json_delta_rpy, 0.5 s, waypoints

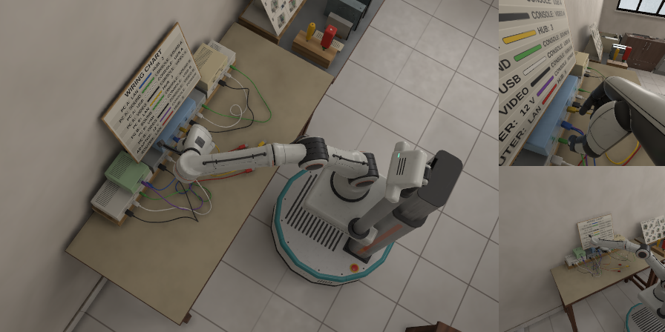R 690 284 159, 45 -2 -89, -5 -100 -1, 34, tips 21 26 177, 21 100 178, 9 61 105, -14 57 94, -30 55 85. Base. Camera 186 834 1973, 13 -31 -94, -85 -52 6

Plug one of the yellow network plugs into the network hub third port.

{"arm": {"position": {"x": 0.1, "y": -0.5, "z": 0.2}, "rotation": {"roll": -0.2, "pitch": 0.3, "yaw": -0.5}, "grip": 0.08, "thumb": {"thumb_x": 1.0, "thumb_y": 13.2, "thumb_z": -0.9}, "index": {"index_x": 1.3, "index_y": -16.0, "index_z": -0.8}, "middle": {"middle_x": -0.1, "middle_y": 0.1, "middle_z": 0.3}, "ring": {"ring_x": 0.0, "ring_y": 0.0, "ring_z": -0.6}, "little": {"little_x": 0.4, "little_y": 0.5, "little_z": -0.2}}, "base": {"forward": 0.0, "left": -0.1, "turn_left": 0.0}}
